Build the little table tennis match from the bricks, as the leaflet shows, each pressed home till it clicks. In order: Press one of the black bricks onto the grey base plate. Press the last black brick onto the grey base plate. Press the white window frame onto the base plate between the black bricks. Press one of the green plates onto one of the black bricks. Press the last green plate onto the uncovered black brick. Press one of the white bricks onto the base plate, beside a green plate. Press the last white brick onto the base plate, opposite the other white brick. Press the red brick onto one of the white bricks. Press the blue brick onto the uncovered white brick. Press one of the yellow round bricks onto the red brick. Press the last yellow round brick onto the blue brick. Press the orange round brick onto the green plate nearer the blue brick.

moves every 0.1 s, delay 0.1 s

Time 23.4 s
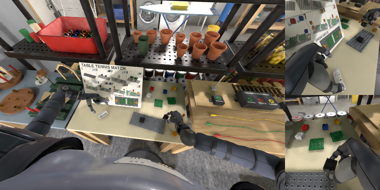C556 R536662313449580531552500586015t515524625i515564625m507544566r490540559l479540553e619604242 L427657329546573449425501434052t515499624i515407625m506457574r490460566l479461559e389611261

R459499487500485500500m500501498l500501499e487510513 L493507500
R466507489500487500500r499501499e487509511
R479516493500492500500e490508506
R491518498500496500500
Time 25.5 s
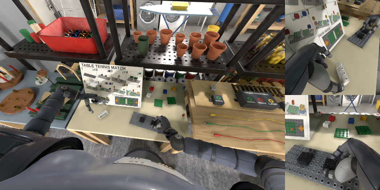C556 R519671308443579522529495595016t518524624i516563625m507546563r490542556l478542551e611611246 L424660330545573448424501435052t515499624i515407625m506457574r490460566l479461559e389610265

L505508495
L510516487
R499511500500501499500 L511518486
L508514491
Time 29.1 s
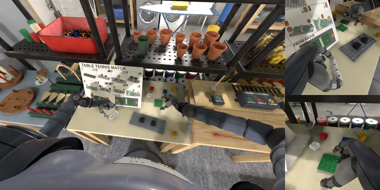C556 R535662342439578512519500598054t515499624i515593626m506544574r490540566l478539559e616593264 L452660319552573456435500424037t515489624i517417626m507457565r491459558l479460553e392616248

R502512513 L550493489500489500500m500499498r499499499l500499499
R500506504 L550487490500490500500
L550485490500490500500e522513486
L550487490500489500500m500499499r500498499l500499499e529516485
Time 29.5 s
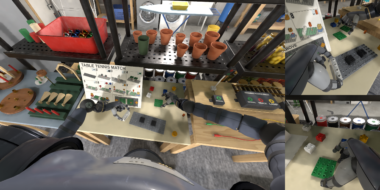C556 R536666347438578511517500598054t515499624i515593626m506544574r490540566l479539559e613593268 L474656315558573464448500415038t515489624i517417626m507456563r490459557l478459552e399620241

L551492490500489500500e534518484
L552498490500489500500e541518483
L549505491500490500500e545516480
L543514491500491500500e542511480
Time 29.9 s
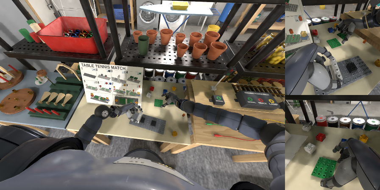C556 R536666347438578511518500598054t515499624i515593626m506544574r490540566l479539559e613593268 L496653311563573474462499407038t516489624i517417626m506455563r490457556l478458551e413628234

L531520493500492500500e524505487
L517523496501495500500t505463491e506501495
L506518498
L501509499
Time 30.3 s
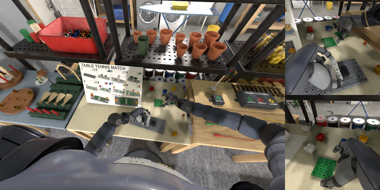C556 R536666347438578511518500598054t515499624i515593626m506544574r490540566l479539559e613593268 L508662309566573480471500404038t517489624i517417626m506455563r490457556l478458551e424631229

hold
L500500500
hold
Lt502464492
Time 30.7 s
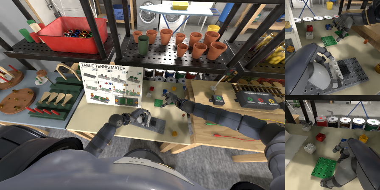C556 R536666347438578511518500598054t515499624i515593626m506544574r490540566l479539559e613593268 L508663309566573480471500404038t518489624i517417626m506455563r490457556l478458551e424630229

hold
L499499499
hold
hold
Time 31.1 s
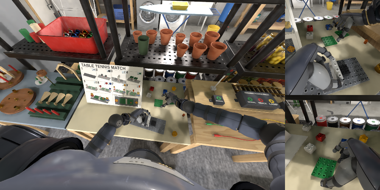C556 R536666347438578511518500598054t515499624i515593626m506544574r490540566l479539559e613593268 L508662309566573480471500404038t518489625i517417626m506455563r490457556l478458551e424630229

hold
Ri500501500
Rt500497500i500504500
Rt500493500i500508499
Rt500490499i500509498
Rt500492498i500507498
hold
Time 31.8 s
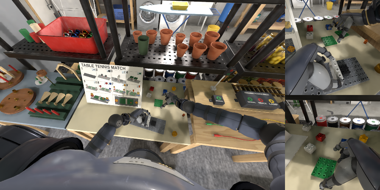C556 R536666347438578511518500598066t515492624i515601625m506544574r490540566l479539559e613593268 L508662309566573480471500404038t518489625i517417626m506455563r490457556l478458551e424630229

hold
Rt500499500i500501500 Lt501464491
hold
Rt500511502i500489502 L500501501
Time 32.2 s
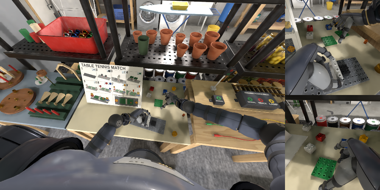C556 R536666347438578511518500598072t515488623i515606623m506544574r490540566l479539559e613593268 L508662309566573480471500404038t518489624i517417626m506455563r490457556l478458551e424630229

Rt500511502i500489502 L498504503499501500500
Rt500507501i500492501 L497506505499502500500
Rt500503500i500497500 L497505504
Rt500503501i500496501 L499503501
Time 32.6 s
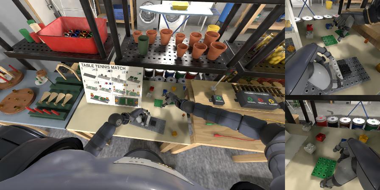C556 R536666347438578511518500598057t515498625i515595625m506544574r490540566l479539559e613593268 L507664310565573479470499405038t517489624i517417626m506455563r490457556l478458551e423631231

Rt500513501i500486501m500500497r500501498l500500498 L500503499
Rt500501500i500497500m500499500r500501500l500500501 L500505499
Rt500508500i500492500m500499499r500500499l500500499 L500507500
Rt500494499i500509499m500500502r500500501l500500501 L500509500
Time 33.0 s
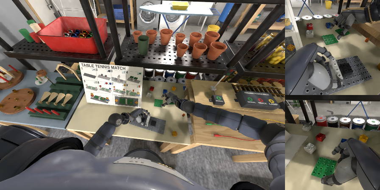C556 R536666347438578511518500598044t515506626i515585626m506544573r490541565l479539559e613593268 L507665311565573479469499405038t517489624i517417626m506455563r490457556l478458551e422630231

Rt500495499 L499512500
Rr500500501 L498512500
hold
hold
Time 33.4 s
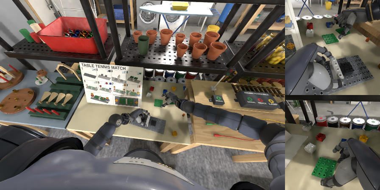C556 R536666348439578511518500598053t515500625i515594626m506544575r490540566l479539559e614593269 L507667311566572479469501405038t520490624i518418625m506455563r490457556l478458551e422630232

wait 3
R500501502
hold
R501501502
R501501502
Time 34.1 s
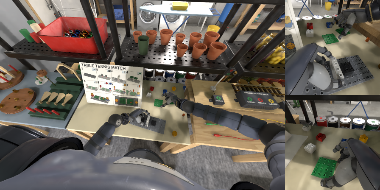C556 R536666348438578511518500598054t515500625i515594625m506544575r490540566l479539559e613593269 L507667311566572479469501405038t520490624i518418625m506455563r490457556l478458551e422630233

hold
R498503501t500503500i500495499 L500508500t498474496i500525496
R492513501t500504499 L500503500t499492500i499507500
R486523502499499500500t500504498i500494495 L500499500t500501500i500499500
R485525502t500504494i500495492 L500498500t500502500i500498500
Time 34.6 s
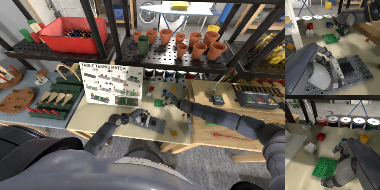C556 R535668348439578511518500598049t515503624i515590625m506544575r490540566l479539559e612595269 L506667311566572479469500405039t520490624i518417626m506455563r490457556l478458551e422630232

R487520502t500505493i500496492 L500498499t501503500i501497500
R492511501t500504494i500496493 L500497499t500504500i500496500m500500501
Rt497507491i500496493 L500495500t498510500i499489500m500501505r500501502l500500503
R500504500t498506492i500497496 L496489502500499499500t496508500i497491500m500502507r500502506l500501504
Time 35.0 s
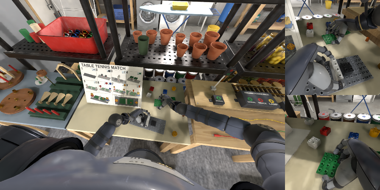C556 R530675348438578510516501599041t518508617i515583615m506544575r490540566l479539559e606601270 L506666311565573479469499405045t520494624i519413626m506455563r490457556l478458551e422630232

Rt498506500i500495501m500500499r500500499l500500499 L490482504500498499500t496504500i497496500m500502508r500501504l501503506
Ri500495503m500500497r500500498l500500498 L479475504500495499500m500500506r500501506l500502503
Rt498505501i500493498r500500497 L469472505499492498500t499499500m500499504r500501505l500500502
R500503499500500500500t499506498i501494497m500500497l501501498 L461477508499492498500t499499500r500502503l500500502
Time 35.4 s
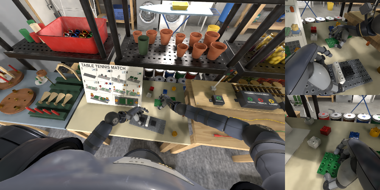C556 R529676348438578510517501599037t517511614i515582614m506544573r490540565l478539559e605601270 L502659312567572481473500404055t516501624i516405626m506457572r490459562l478460557e419629230

L458482513500492498500r500500502
L460482519500492498500m500500501r500500501e482491498
R500499499 L464480523499492498500l501500501
R500486496 L464482525499491498500
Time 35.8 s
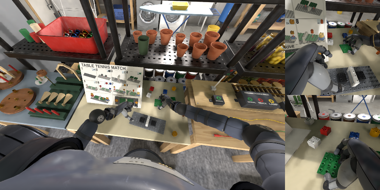C556 R530676348438578510516500599036t517511612i516580611m506544571r490540563l479540557e606601270 L485649317571570490485500401055t515501624i515406626m506456574r490460565l478460558e411625227

R499473490500501500500 L463485525500491498500l501501501
R497471476500503500500t500507499i500494498m500500499r500501499l500500499e519491486 L465489523500493498500
R494477461500504500500e519499476 L470493519500494498500
R493482452500504500500t501508499i501492498m500500498r500501498l500500498e517505470 L481502514500496499500
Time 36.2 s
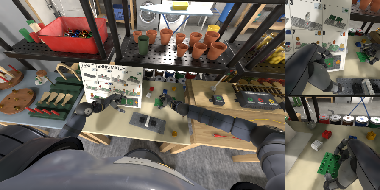C556 R529667343439578511519501598036t516512612i515581611m506544570r490541562l479540556e611598266 L469642328574567498497500400055t515501624i515406626m506456574r490460566l479461559e405622230

R493484451500504501500e513507469 L492507509500498500500
R488487451500504501500t500510499i501491498m500500498r499500498e508509472 L498506505
R483490453500504500500e501513477
R481499458500504500500t500512498i501489498m500500498r500500498l500501499e495517480
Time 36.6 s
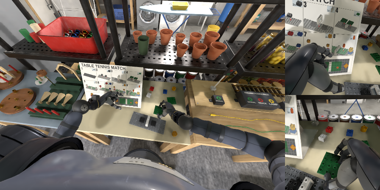C556 R525660323439578515525500597036t517512612i515581611m506544568r490541560l479540555e616601254 L464644332574567500501499400055t515501624i515406626m506456574r490460566l479461560e403622232

R483508466500503500500e491518483
R489517479t501513498i502488497m500501498r500501498l500501499e491515488
R495519490e493511492
R499513497t501515497i502486496m500500498l500500499e496506496
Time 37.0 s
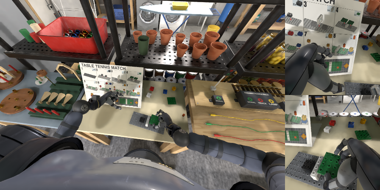C556 R519663308440578518529500596036t517512612i515581611m506544566r490542558l478541553e614608247 L464644332574567500501500400055t515501624i515406626m506456574r490460566l479461560e403622232

Re499502499
Rt500517497i502485496m500500499r500501499l500500499
hold
hold
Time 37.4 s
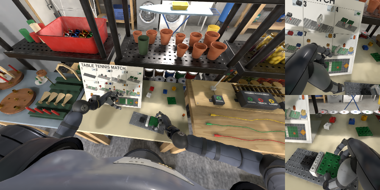C556 R519665308440578518529500596036t518512612i515581611m506545564r490543557l478541552e613609246 L464644332574567500501499400055t515501624i515406626m506456574r490460566l479461560e403622232

hold
Rm500501499r500500499l501501499
R500500499 L501500500
R500500499500501500500
hold
L500500499
hold
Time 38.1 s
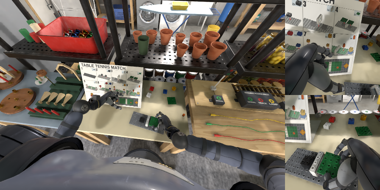C556 R519666307440578518530500595036t517512613i515581611m506546563r490543556l478542551e613609245 L464644332574567500501500400055t515501624i515406626m506456574r490460566l479461560e403622232

R498500500499498498500
R495502501497496495500
R494503501497497495500
R497503501
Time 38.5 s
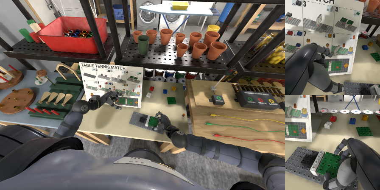C556 R517666307442580515527501596036t517512613i515581611m506546563r490543556l478542551e612609248 L464644332574567500501500400055t515501624i515406626m506456574r490460566l479461560e403622232

R500503500
R501504500
R501506500
R500508500
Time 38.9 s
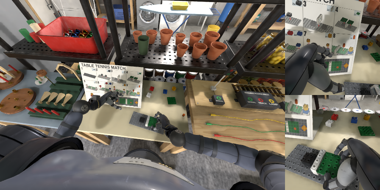C556 R517668307444582514526502596036t517512613i515581611m506546563r490543556l478542551e611610249 L464644332574567500501500400055t515501624i515406626m506456574r490460566l479461560e403622232

R500510500e498501501
R500513500499500500500
R500512499501500499500
R500511498504500498500
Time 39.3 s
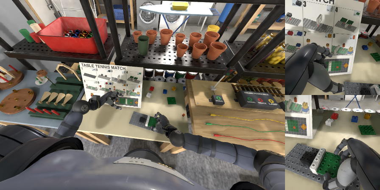C556 R517670308443581514526501597037t518511612i516580610m506546563r490543556l478542551e610610250 L464644332574567501501500400055t515501624i515406626m506456574r490460566l479461560e403622232

R500510498504500498500
hold
hold
R500509499500501499500
